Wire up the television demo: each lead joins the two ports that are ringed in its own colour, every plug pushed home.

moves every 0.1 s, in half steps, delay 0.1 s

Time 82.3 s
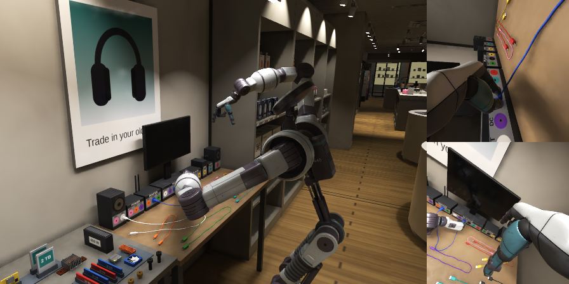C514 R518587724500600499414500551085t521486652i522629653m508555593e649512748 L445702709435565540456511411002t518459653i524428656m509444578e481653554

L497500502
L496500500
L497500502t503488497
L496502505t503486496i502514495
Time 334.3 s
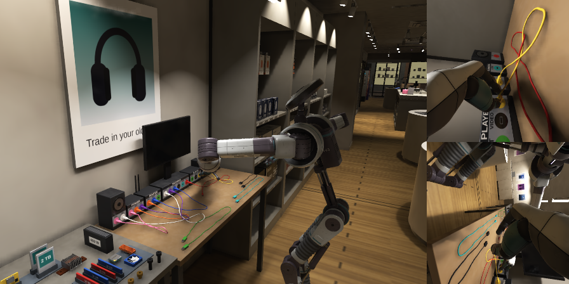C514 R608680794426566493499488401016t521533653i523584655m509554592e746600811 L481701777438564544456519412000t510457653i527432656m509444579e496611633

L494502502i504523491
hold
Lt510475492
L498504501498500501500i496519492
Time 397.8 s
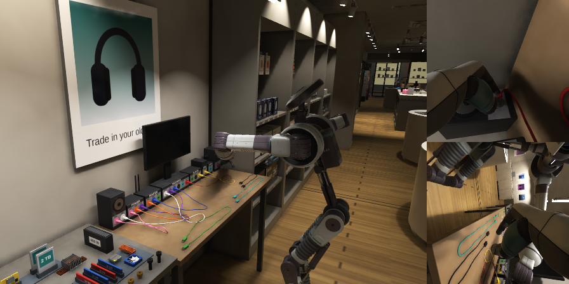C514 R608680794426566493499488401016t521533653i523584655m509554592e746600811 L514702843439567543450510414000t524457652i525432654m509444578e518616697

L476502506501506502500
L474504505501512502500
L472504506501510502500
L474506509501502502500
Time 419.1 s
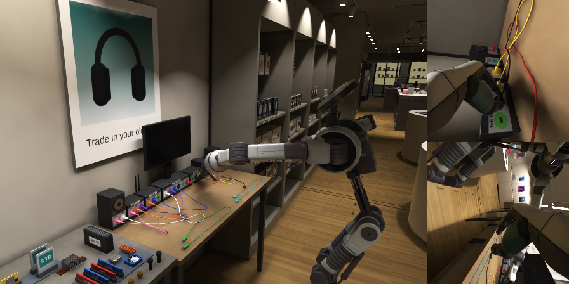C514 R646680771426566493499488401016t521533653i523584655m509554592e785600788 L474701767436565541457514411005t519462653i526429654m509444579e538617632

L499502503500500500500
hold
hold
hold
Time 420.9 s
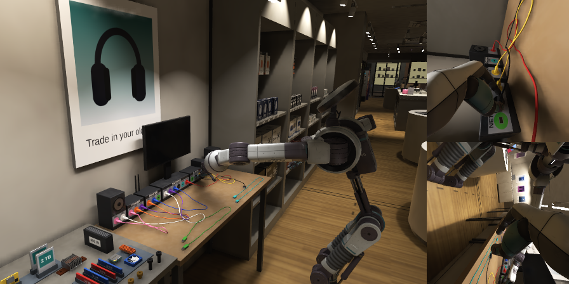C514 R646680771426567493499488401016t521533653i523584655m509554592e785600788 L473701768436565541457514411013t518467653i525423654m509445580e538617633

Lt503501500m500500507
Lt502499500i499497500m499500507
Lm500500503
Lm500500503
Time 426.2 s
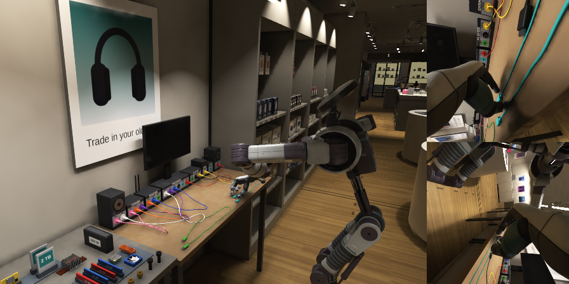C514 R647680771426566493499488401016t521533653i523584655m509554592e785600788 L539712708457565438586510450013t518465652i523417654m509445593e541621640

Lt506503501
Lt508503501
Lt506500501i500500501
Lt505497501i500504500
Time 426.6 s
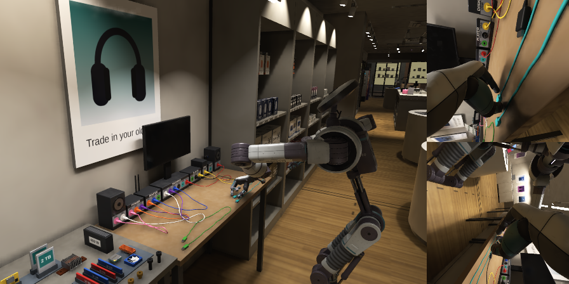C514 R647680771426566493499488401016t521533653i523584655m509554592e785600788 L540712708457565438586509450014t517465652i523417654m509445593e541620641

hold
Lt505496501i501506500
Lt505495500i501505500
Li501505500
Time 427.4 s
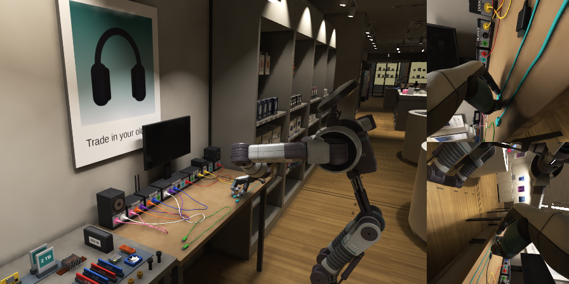C514 R647680771426566493499488401016t521533653i523584655m509554592e785600788 L539712708457565438586510450005t517459653i523423656m509445593e541620641

Lt504499500
Lt504496499i501509497m500500499
Lt505489497i503514495m500500496
Lt505483495i503519493
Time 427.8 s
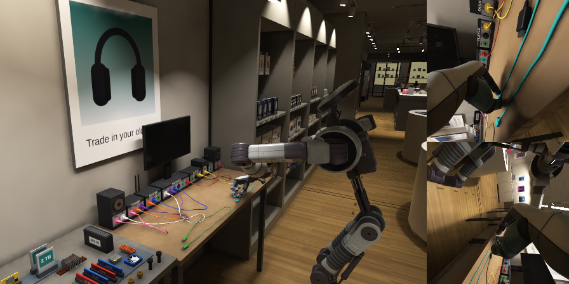C514 R647680771426566493499488401016t521533653i523584655m509554592e785600788 L539712708456565438586511450003t518459653i523425656m509445593e541620641

Lt505483495i504520493m500500496
Li504521493m500500496
Lm500500496
L500508496m500500496
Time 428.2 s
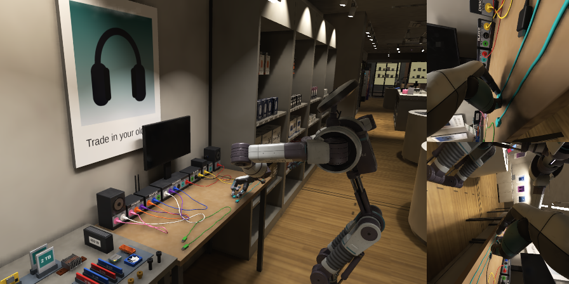C514 R647680771426566493499488401016t521533653i523584655m509554592e785600788 L539712708456565438586511450001t518457653i524425656m509445588e541620641

Lm500500496
L500504496
L501486497m500500496
L501460497
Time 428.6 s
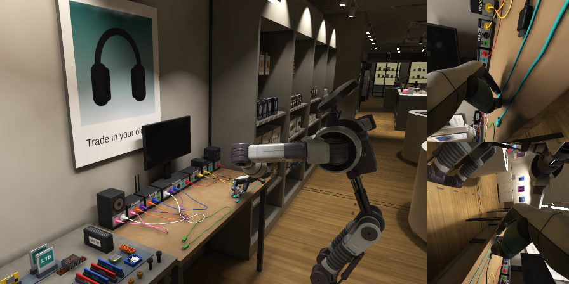C514 R647680771426566493499488401016t521533653i523584655m509554592e785600788 L539711708456565438586511450001t519457653i524425656m509445583e541620641

L501424502500502500500t503486496i501517494m500500497e491444493
L508404508500506500500t503491498i501512496m500499497e494404507
L513390516500512500500t503492498i501511496e499392507
L518384527498520501500t503489497i502512496e502402499
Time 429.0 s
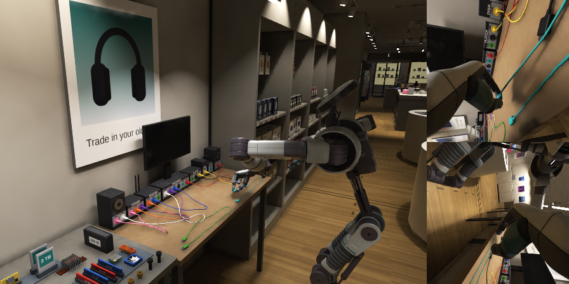C514 R646680771426567493499488401016t521533653i523584655m509554592e785601788 L540698708455566439585511448002t518458653i524427656m509445579e539609640

L526394539497530499500t503487496i501514495e502416495
L530408555500540500500t503491498i501509498e506422498
L523436573500548500500t503490497i502510497e511436504
L509458592500552500500t503488497i502512497e508454503
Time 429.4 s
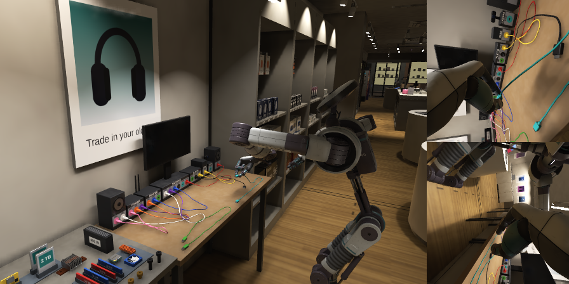C514 R646680771426567492499488401016t521533653i523584655m509554592e785601788 L544675718443566450572510431003t519459653i524427655m509444578e540590640

L497484604500554500500t503486496i502514495e501490497
L489502610500556500500t503485496i502515495
L479508612503556501500t503483495i502517494
L476518611502556499500t504481495i503518494e499504498
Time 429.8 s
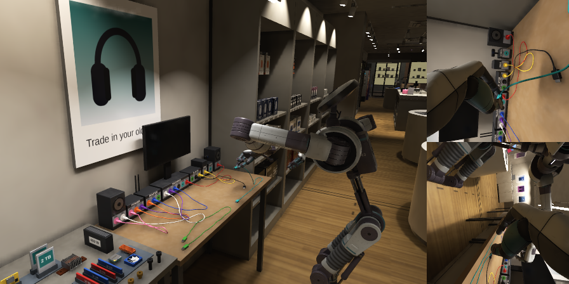C514 R646680771426566493499488401016t521533653i523584655m509554592e785600788 L543670743427565479536510407003t518459653i524427655m509444578e541585641

L474522611502554499500e499510503
L472524610503554501500t504482495e498520505
L468534608502552499500e498532510
L459534607504548498500e502534519
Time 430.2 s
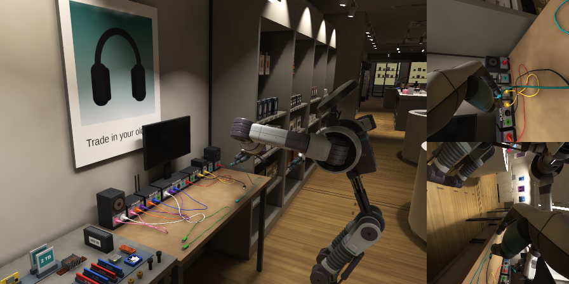C514 R647680771426567493499488401016t521533653i523584655m509554592e785601788 L537675768424565507498509400002t518458653i525427656m509444578e542588644

L453540603504544498500e505538526
L447548599502540499500e509548535
L440552593502536499500e512558543
L436556589502532499500e518564551
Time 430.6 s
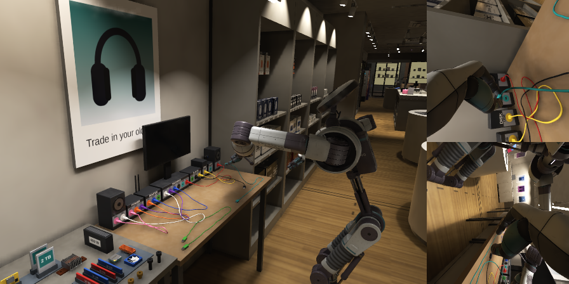C514 R646680771426567493499488401016t521533653i523584655m509554592e785600788 L527683791430565530469510405002t518458653i525427656m509444578e544595652

L434562579502524499500
L434560568502518499500
L438556553502512499500
L446548541502506499500
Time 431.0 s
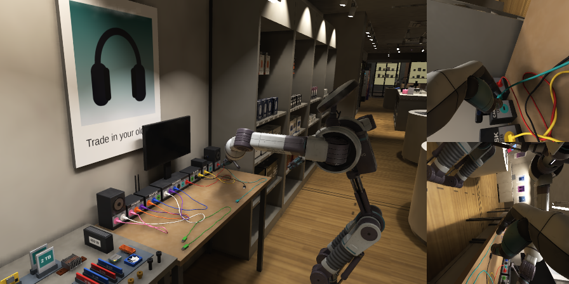C514 R646680771426567493499488401016t521533653i523584655m509554592e785600788 L514694807436565541454510412002t518458653i525427656m509444578e550609665

L460538528
L471528519
L483516507500500500500
Lt504488497i502513496
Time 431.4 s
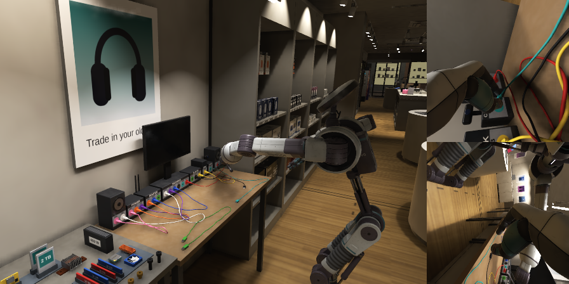C514 R646680771426567493499488401016t521533653i523584655m509554592e785600788 L506701813437565543452511413002t518458653i525427656m509444578e554616671

Lt504492498i501509497
hold
L500502500t503491497
hold
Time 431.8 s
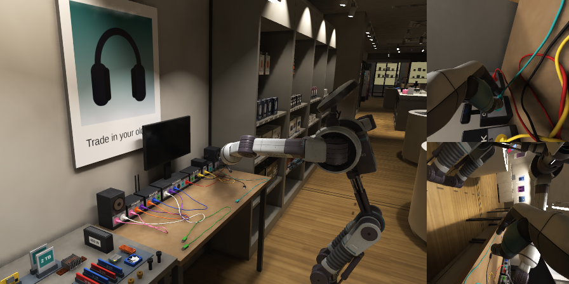C514 R646680771426566493499488401016t521533653i523584655m509554592e785600788 L506701813437565543452511413003t519459654i525427656m509444578e554616671

L499502503
L499502503
hold
hold
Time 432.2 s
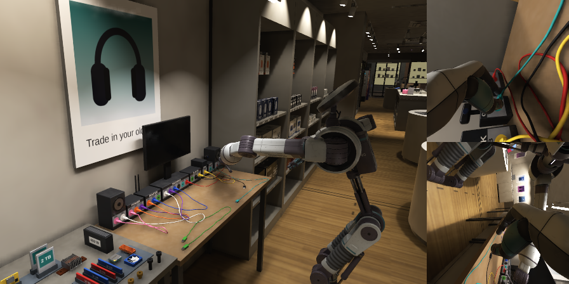C514 R646680771426566493499488401016t521533653i523584655m509554592e785600788 L505702813437565543452511413003t519459653i525427656m509444578e555617671

hold
L500498500t502489497i501510497
L496496500502498499500
L494496501504498498500
L494498501504498498500
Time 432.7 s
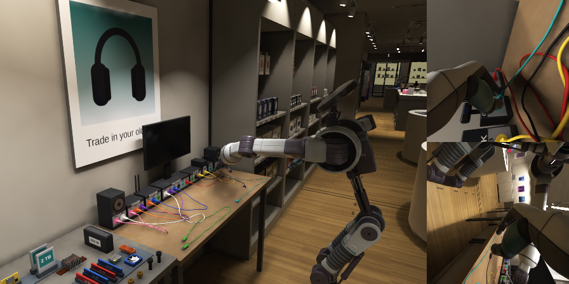C514 R646680771426566493499488401016t521533653i523584655m509554592e785600788 L505701813437565543453512413003t519459653i524427655m509444578e554618671

L494496501504498498500
L494496502
hold
L497502499
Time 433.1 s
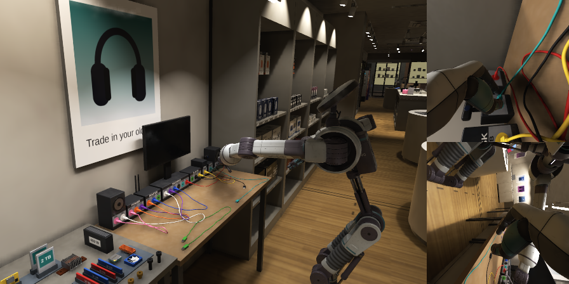C514 R646680771426567493499488401016t521533653i523584655m509554592e785600788 L504701813437565543454514412003t519459653i524427655m509444578e554619670

hold
L496500502
L497500503
L496500502
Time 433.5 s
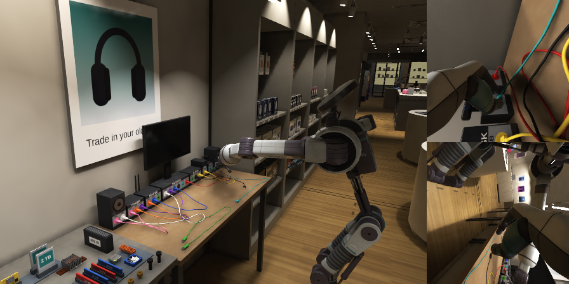C514 R646680771426567493499488401016t521533653i523584655m509554592e785600788 L503701814437565543454514412003t519459653i524427655m509444578e555619671

hold
L499500503
hold
L496500502
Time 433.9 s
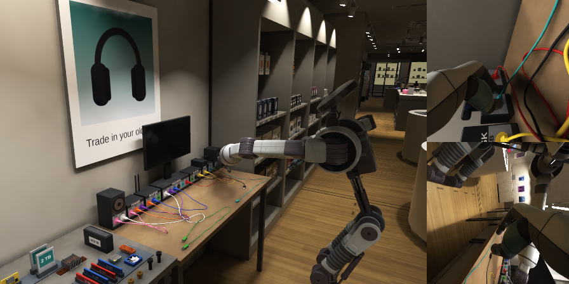C514 R646680771426566493499488401016t521533653i523584655m509554592e785600788 L503701814437565543454514412003t519459653i524427655m509444578e555619671

hold
L497502503t501487497i501511497
L495502504t501485496i502513496
L494502501t502484495i503516495
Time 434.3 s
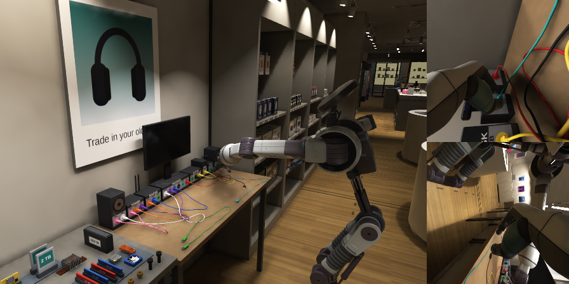C514 R646680771426566493499488401016t521533653i523584655m509554592e785600788 L503701814437565543454514412003t519458653i524427656m509444578e555619672

L492500501t502482495i503518494
L493500505t502481494i503520493
L495502509497500503500t503479493i503522492
L495504509490500507500t502479493
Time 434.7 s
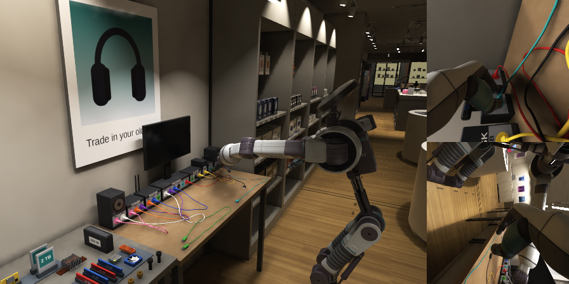C514 R646680771426566493499488401016t521533653i523584655m509554592e785600788 L502701814437565543454513412002t519458653i525427656m509444578e556619673

L498502501500500500500
hold
hold
hold
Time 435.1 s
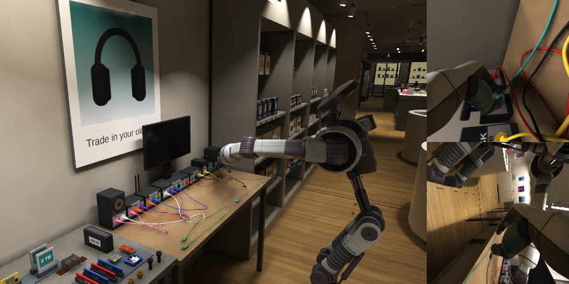C514 R646680771426566493499488401016t521533653i523584655m509554592e785600788 L503701814437565543454513412001t518458653i525428656m509444578e556619672

hold
hold
hold
L499500503
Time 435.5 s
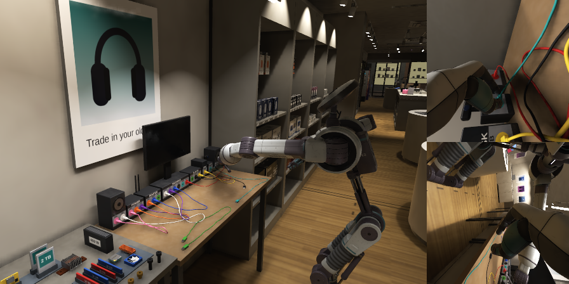C514 R647680771426566493499488401016t521533653i523584655m509554592e785600788 L503701814437565543454513412001t517458653i525428656m509444578e556619672

Lt505479493
hold
hold
hold
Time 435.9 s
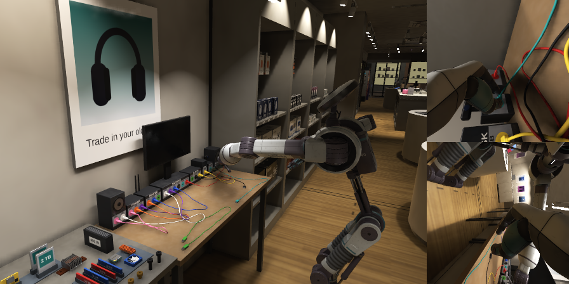C514 R646680771426566493499488401016t521533653i523584655m509554592e785600788 L503701814437565543454513412001t518458653i525428656m509444578e555619672

L502502504
L502502506
hold
L501500506
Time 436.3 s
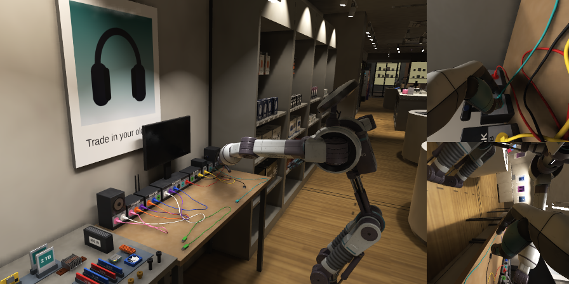C514 R646680771426566493499488401016t521533653i523584655m509554592e785600788 L503701814437565543454513412002t518458653i525427656m509444578e556619672

hold
hold
hold
Lt505474491i503524490m500500501
L495502504t507465485i505534484
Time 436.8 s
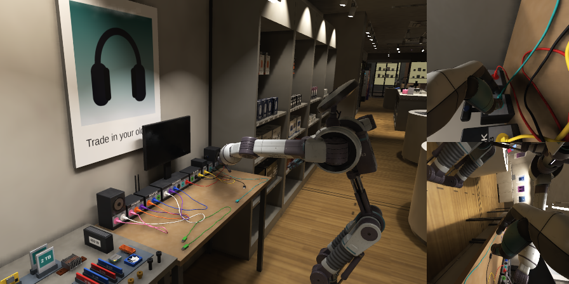C514 R646680771426566493499488401016t521533653i523584655m509554592e785600788 L503701814437565543454513412002t518458653i525427656m509444578e556619673

L492502506t507464484i506535483
L492504508494502502500t507463484
L491504510491500504500t507464485i506535483
L488502512505500496500
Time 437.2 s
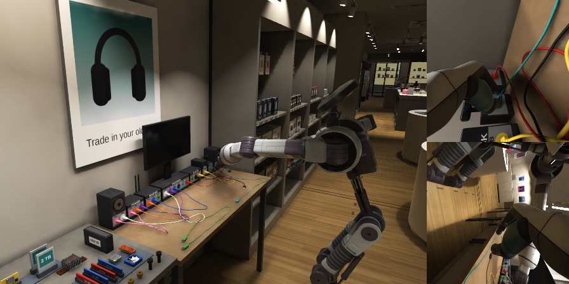C514 R647680771426566493499488401016t521533653i523584655m509554592e785600788 L503701814437565542453511412001t518457652i524428655m509444579e557618674

L482504510519500489500
L481510506510502493500
L480502509497502503500t505464485i507537482
L482498514493500505500
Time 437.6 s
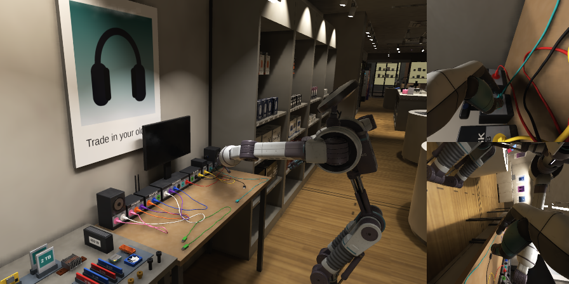C514 R647680771426567493499488401016t521533653i523584655m509554592e785600788 L502702815439565545454517413001t521458653i525428655m509444579e556623672

L481502512
L477502512
L474504511
L471504513
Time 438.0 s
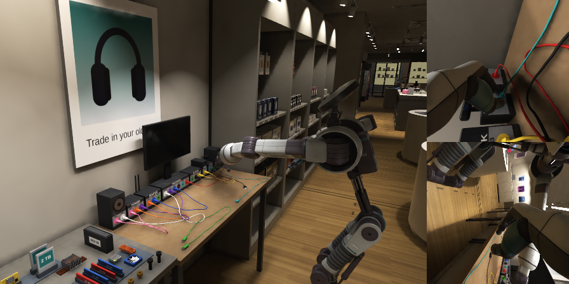C514 R647680771425566493499488401016t521533653i523584655m509554592e785600788 L501701816438566543454514412002t524458653i524428655m509444579e559620677

L469506514
L477510512e513524510
L495508504500500500500t496468486i506529485
hold
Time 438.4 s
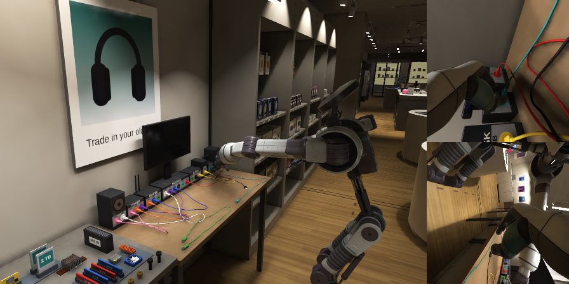C514 R647680771426566493499488401016t521533653i523584655m509554592e785600788 L500699816438565543454514412000t530454652i525435653m509444579e559620677

hold
hold
hold
hold
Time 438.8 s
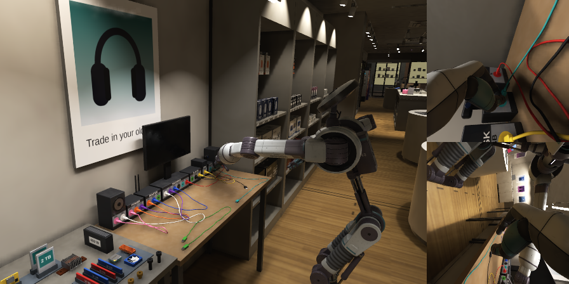C514 R647680771426566493499488401016t521533653i523584655m509554592e785600788 L500699816438566543454514412000t530452652i525434654m509444579e558620676

hold
L498508505
L502508504
hold
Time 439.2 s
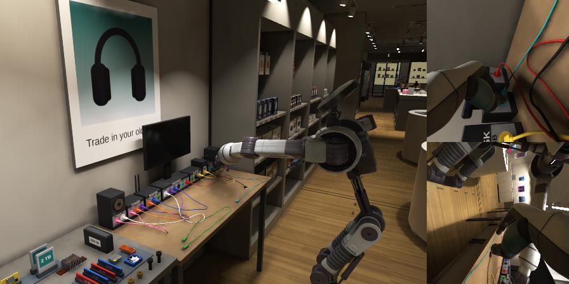C514 R647680771426566493499488401016t521533653i523584655m509554592e785600788 L500699816438565543454514412000t530452652i525434654m509444579e558620676

L500506504
Lt496475489i506532483
hold
hold
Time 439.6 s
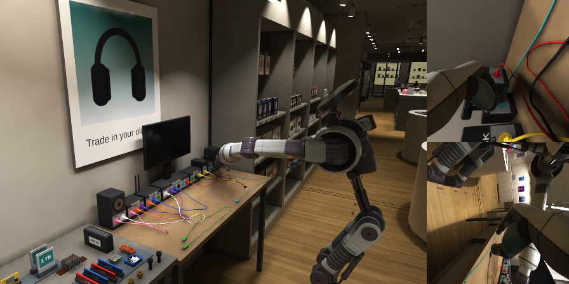C514 R647680771426566493499488401016t521533653i523584655m509554592e785600788 L500700816438565543454514412000t530449651i525432655m509444579e558620676

hold
hold
L500504504
L501504506
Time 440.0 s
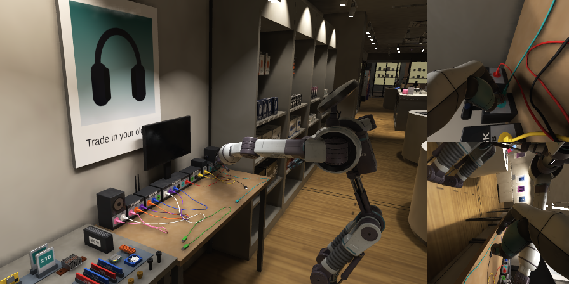C514 R647680771426566493499488401016t521533653i523584655m509554592e785600788 L500700816438565543454514412000t530449651i525432655m509444579e558620676

hold
L501504506
hold
Lt496476489i506533482
hold
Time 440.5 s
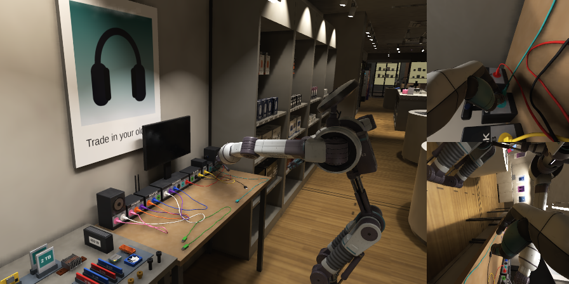C514 R646680771426566493499488401016t521533653i523584655m509554592e785600788 L500700816438565543454514412000t530449651i525432655m509444579e558619676

Lt497474487i506532483
hold
L498506505
hold
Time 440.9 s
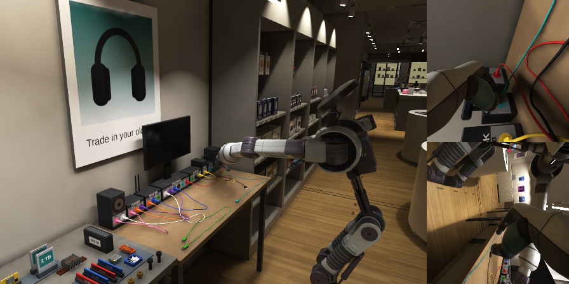C514 R646680771426566493499488401016t521533653i523584655m509554592e785600788 L500700816438565543454514412000t529449651i525432655m509444579e558619676

hold
hold
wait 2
L502506504
L505506502
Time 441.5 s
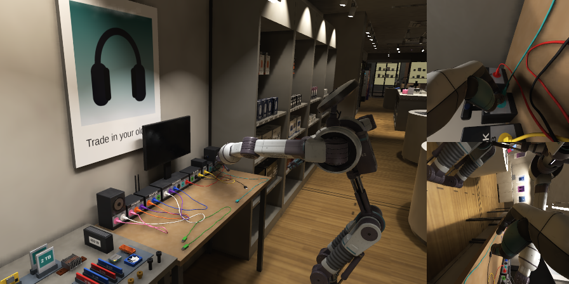C514 R647680771426566493499488401016t521533653i523584655m509554592e785600788 L500700816438565543454514412000t529449650i525432655m509444579e558620676

L509510500
L512512497
L513514494t497477490i506530485m500500499
L512510493t496484493i505524489m500500498
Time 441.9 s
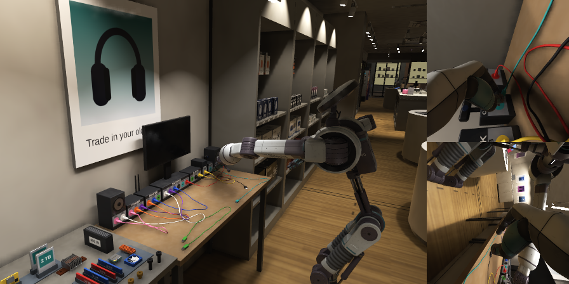C514 R646680771426567493499488401016t521533653i523584655m509554592e785600788 L502702816438566543454514412000t529448650i525432655m509444579e557620674

L511508495t495490497i503517493
Lt495493498i503514494
hold
Lt497492497i502512495m500500501
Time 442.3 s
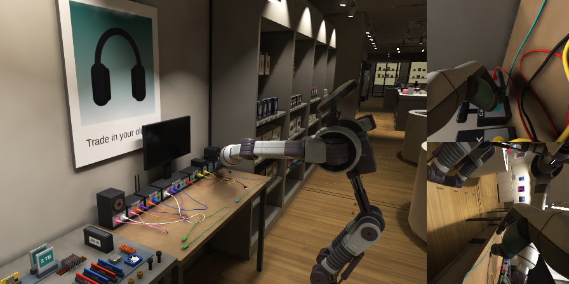C514 R646680771426566493499488401016t521533653i523584655m509554592e785600788 L504703815438566543454514412000t526448651i525435653m509444577e557621673

Lt497490497i502514495m500500502
Lt495504502i499498501m500502516
Lt496502502i500501501
Lt496501502i500502501
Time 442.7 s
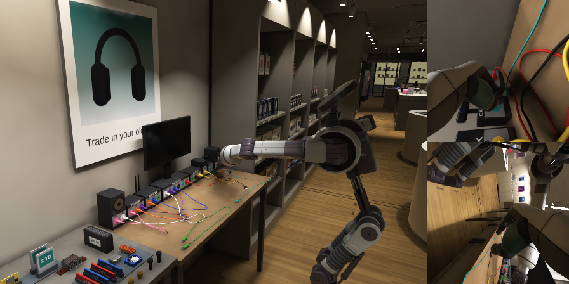C514 R646680771426566493499488401016t521533653i523584655m509554592e785600788 L504703815438566543454514412000t525449652i525433654m509445581e557621673

Lt498498501
Lt500492498i502509497m500499500
Lt502478492i504523491m500500497
Lt502477491i504523491m500501496
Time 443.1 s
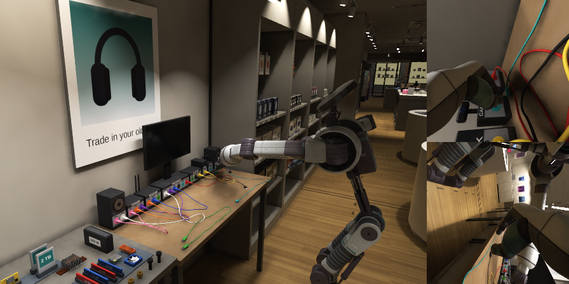C514 R646680771426566493499488401016t521533653i523584655m509554592e785600788 L504703815438566543454514412000t522450654i525435655m509446593e557621673

Lm500500496
Lt500488495i500512495m500500496
Lt499499499i499500500m500500496
Lt500500499i500499500m500500496
